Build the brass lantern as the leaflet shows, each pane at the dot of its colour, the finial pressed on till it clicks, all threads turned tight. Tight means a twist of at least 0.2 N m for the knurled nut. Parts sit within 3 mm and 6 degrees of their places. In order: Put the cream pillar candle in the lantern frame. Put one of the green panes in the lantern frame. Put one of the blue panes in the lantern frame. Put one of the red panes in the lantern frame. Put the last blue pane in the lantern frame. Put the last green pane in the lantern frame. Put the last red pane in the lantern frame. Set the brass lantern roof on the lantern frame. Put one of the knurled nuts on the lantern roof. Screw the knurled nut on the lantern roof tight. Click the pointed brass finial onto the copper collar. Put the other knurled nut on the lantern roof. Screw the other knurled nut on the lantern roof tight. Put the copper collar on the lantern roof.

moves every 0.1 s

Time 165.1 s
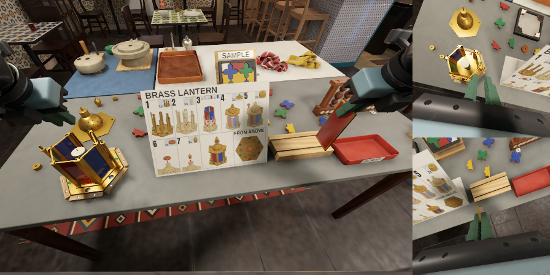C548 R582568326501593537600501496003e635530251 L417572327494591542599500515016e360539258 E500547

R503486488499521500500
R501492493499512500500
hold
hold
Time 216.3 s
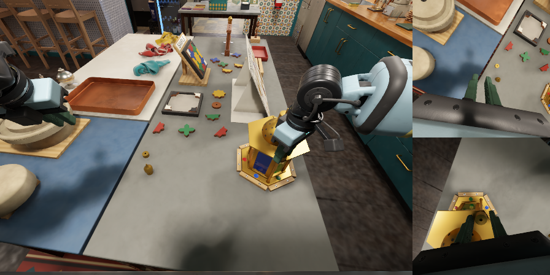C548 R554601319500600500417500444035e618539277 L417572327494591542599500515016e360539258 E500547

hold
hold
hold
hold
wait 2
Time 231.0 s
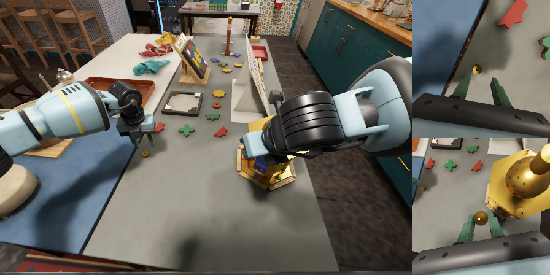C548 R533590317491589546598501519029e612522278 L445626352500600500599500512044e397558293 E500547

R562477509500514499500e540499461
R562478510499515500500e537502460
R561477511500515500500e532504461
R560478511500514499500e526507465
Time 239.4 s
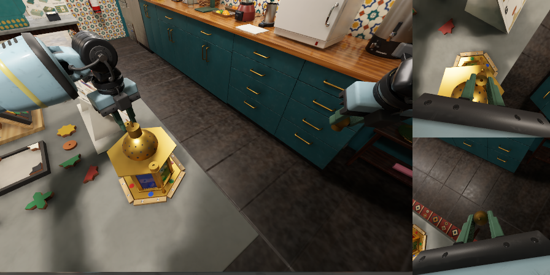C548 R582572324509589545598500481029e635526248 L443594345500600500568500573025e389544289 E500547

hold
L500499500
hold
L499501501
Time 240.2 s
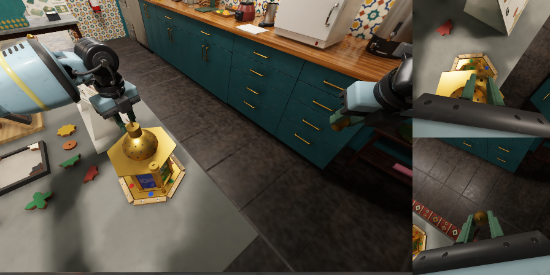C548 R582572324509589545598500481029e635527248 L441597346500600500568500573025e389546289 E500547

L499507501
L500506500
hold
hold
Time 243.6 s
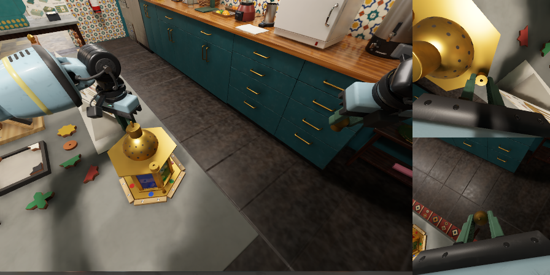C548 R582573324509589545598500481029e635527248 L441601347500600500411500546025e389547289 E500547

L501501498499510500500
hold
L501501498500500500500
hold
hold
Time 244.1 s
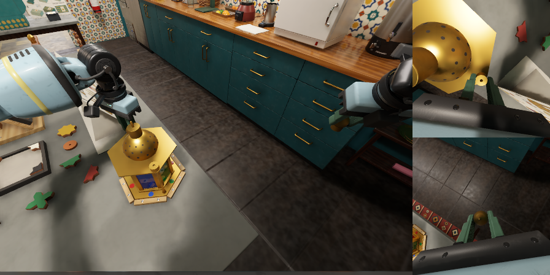C548 R582573324509589545598500481029e635527248 L441601347500600500413500550025e389546289 E500547

L501501498499500500511
hold
L500500499
hold
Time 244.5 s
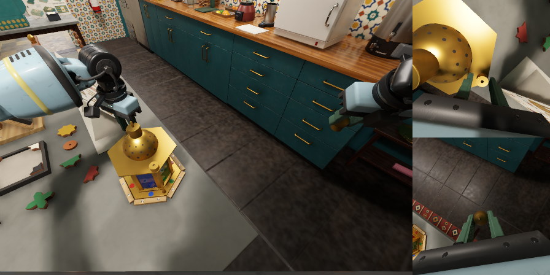C548 R582573324509589546598500481029e635527248 L441601347500600499413500550036e389547289 E500547

L499500500500495500500
L500500500500476500500
L501499500500456500500
L501499500500447500500
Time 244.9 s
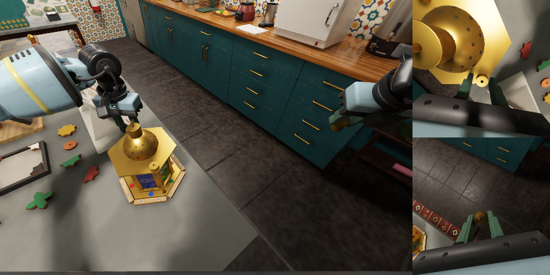C548 R582573324509589546598500481029e635527248 L441601347500600499401500517036e389547289 E500547

L500500500500445500500
L500501500500445500500
L500501500500444500500e499498499
L500500500500445499500
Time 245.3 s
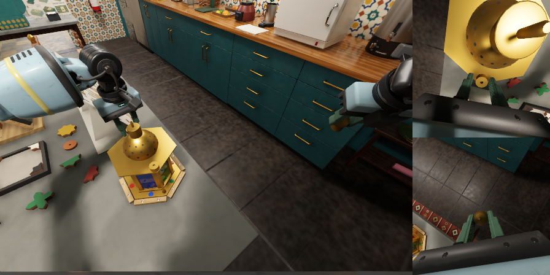C548 R582573324509589545598500481029e635527248 L441601347499600499429499429036e389547290 E500547

L500499499500445499500
L500500499500444500500
L500500500500445500500
L500500500500445500500
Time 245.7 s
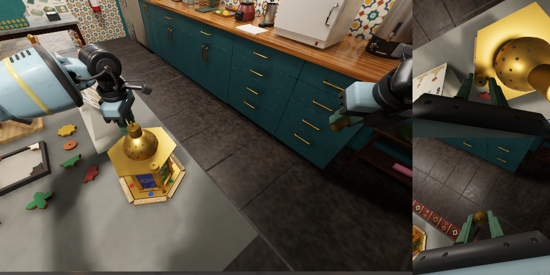C548 R582573324509589545598500481029e635527248 L441600346500600499506499400036e389547289 E500547

L500500500500445500500
L500501500500445500500e500498500
L500500500500445500500
L500500500500445500500
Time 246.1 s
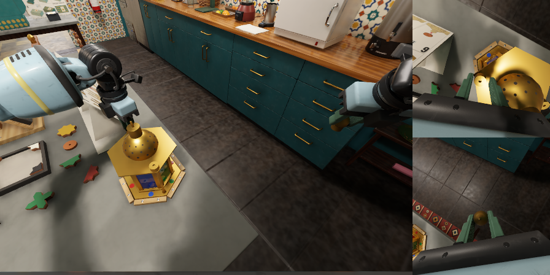C548 R582573324509589545598500481029e635527248 L441600346499600499572500430036e389547289 E500547

L500500500500445500500
L500500500501445500500
L500500500501445500500
L500500500500445499500
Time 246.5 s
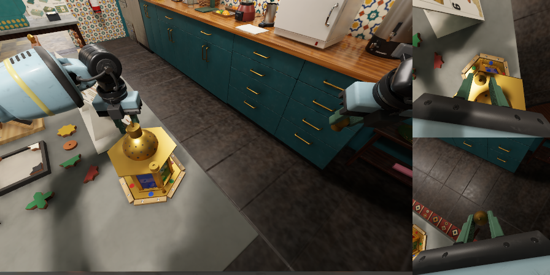C548 R582572324509589545598500481029e635527248 L441601346500600500598500518036e389548289 E500547

L500500500500445499500e500498500
L500500500500445500500
L500499500500445500500
L500501500500445500500
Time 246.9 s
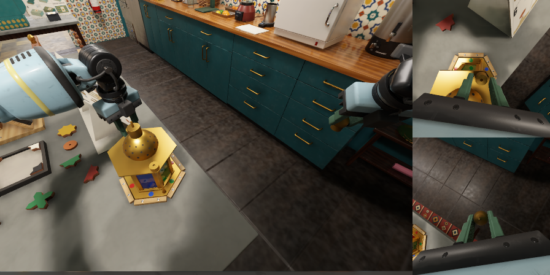C548 R582573324509589546598500481029e635527248 L441601346500600500561500579036e389548289 E500547

L500500500500444500500
L500500500500444500500
L500500500500449500465e500498500
L500500500500468499500
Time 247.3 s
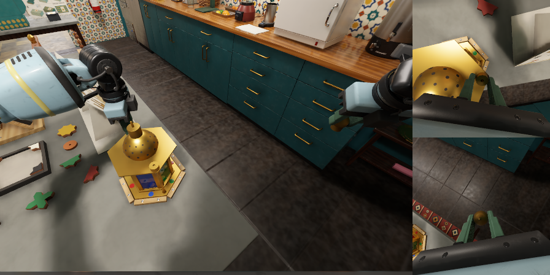C548 R582573324509589545598500481029e635527248 L441601347499600500477500597025e389548289 E500547

hold
hold
hold
hold
L500500499499524500500
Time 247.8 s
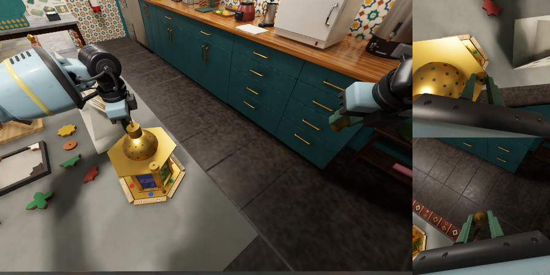C548 R582573324509589545598500481029e635527248 L441601347500600500478500598025e389548289 E500547

L500500499499547501500
L500500499500555501500
L500500499500556500500
L500500500500555500500
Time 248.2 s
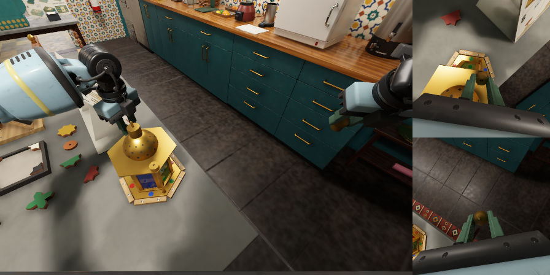C548 R582573324509589546598500481029e635527248 L441601346500600499557501582025e389548289 E500547

L500500500500555500500
L500500501500556500500e500496501
L501500501500556500500
L501500502501556500500
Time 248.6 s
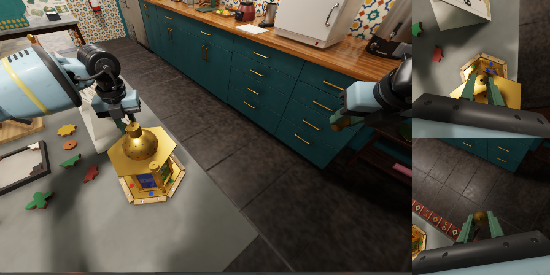C548 R582572324509589545598500481029e635527248 L441600346500600499598500521025e389547289 E500547

L502500502501556500500
L502500502501555500500
L502500501500555500500
L502500501500556500500
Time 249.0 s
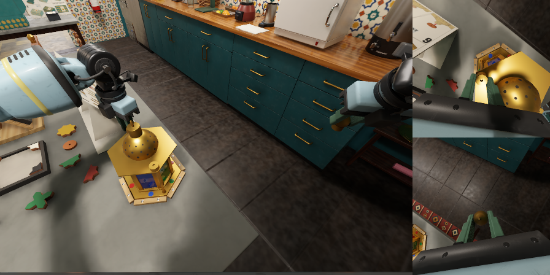C548 R582572324509589546598500481029e635527248 L440600346499600499574500433025e389547289 E500547

L503500501501556500500e501497500
L503500500501556500500
L504500500500556500500
L504500499500556500500
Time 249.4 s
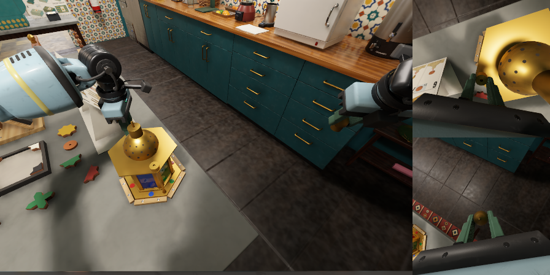C548 R582573324509589545598500481029e635527248 L440601347499600500499500400025e389547289 E500547

L504500499500556499500
L504500498499556499500
L504500497499556500500
L503500497499556500500
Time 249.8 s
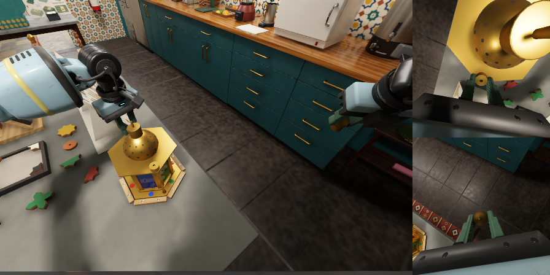C548 R582573324509589545598500481029e635527248 L440601347499600500431500428025e389547289 E500547

L503500497499555500500e500497500
L502500498500556500500
L502500498499556500500
L502500498499556500500
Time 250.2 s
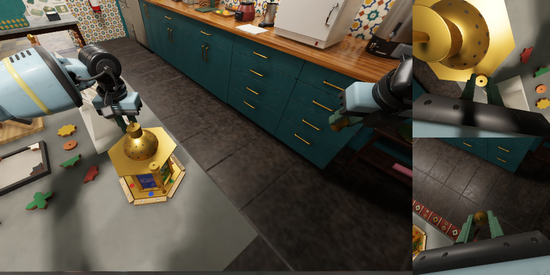C548 R582573324509589545598500481029e635527248 L441601347500600500400500504024e389547289 E500547

L501500498500551500500
L501500498500532500500
L501500498500511501500
hold
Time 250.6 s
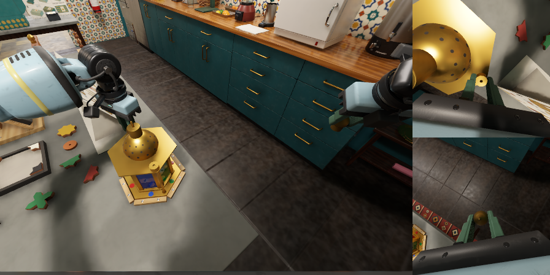C548 R582573324509589545598500481029e635527248 L441601347500600500414500551024e389547289 E500547

hold
L501500498499500500512
hold
hold
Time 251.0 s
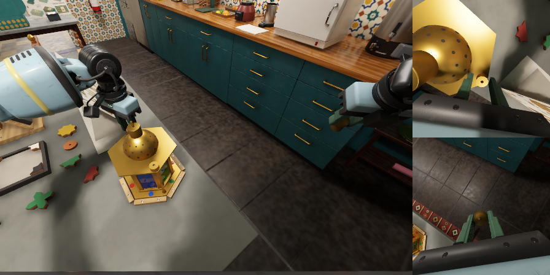C548 R582573324509589546598500481029e635527248 L441601347500600499414501552035e389547290 E500547

hold
L500500500500496500500
L500500500500476500500
L500500500500455500500
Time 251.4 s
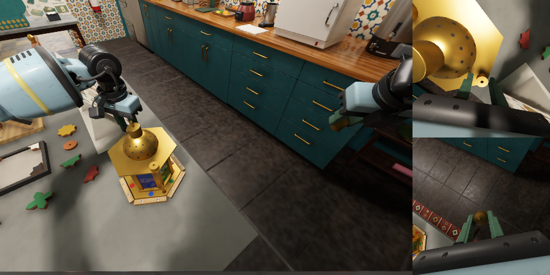C548 R582573324509589545598500481029e635527248 L441601347500600499404500529036e389547289 E500547

L500500500500446500500e500497500
L500500500500445500500
L500500500500445500500
L500501500500444500500
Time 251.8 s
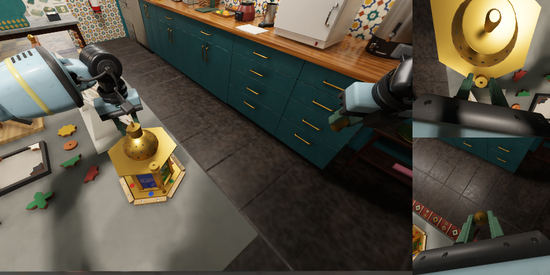C548 R582573324509589545598500481029e635527248 L441601347500600499415499448036e389547290 E500547

L500500500500444500500
L500500500500445500500
L500500500500445500500
L500500500501444500500e498498499
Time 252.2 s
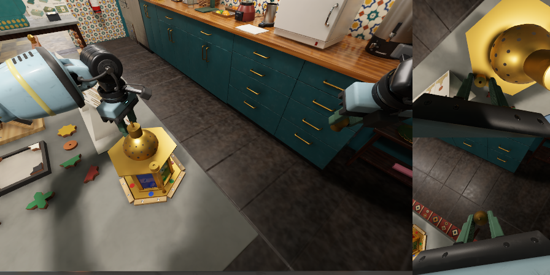C548 R582573324509589545598500481029e635527248 L441601347499600499473499404036e389548290 E500547

L499500500501445500500
L499500500500445499500
L500499500500445499500
L500500500500445500500
